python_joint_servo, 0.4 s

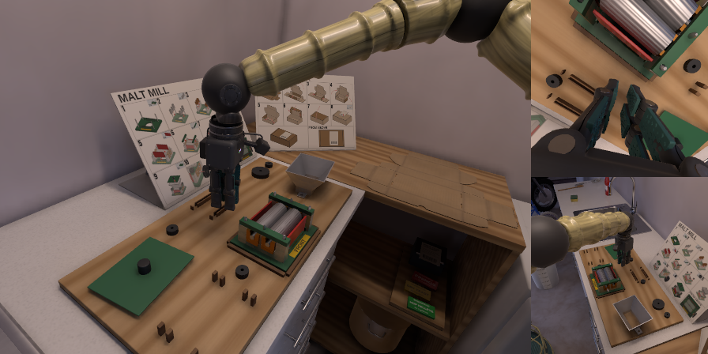R joints 124 23 48 88 -56 -68 28, 822 -100 1012, -1 0 -100, -32 95 0, 16. Torso joints 611. Base. Camera 519 312 1363, 40 -77 -50, -86 -50 9
arm.servo_j([2.158, 0.410, 0.831, 1.544, -0.970, -1.182, 0.483])
arm.gripper.move(0.016)
torso.move(0.611)
base.move(0.000, 0.000, 0.000)

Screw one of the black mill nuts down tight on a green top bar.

arm.servo_j([2.020, 0.353, 0.969, 1.382, -1.045, -1.266, -0.253])
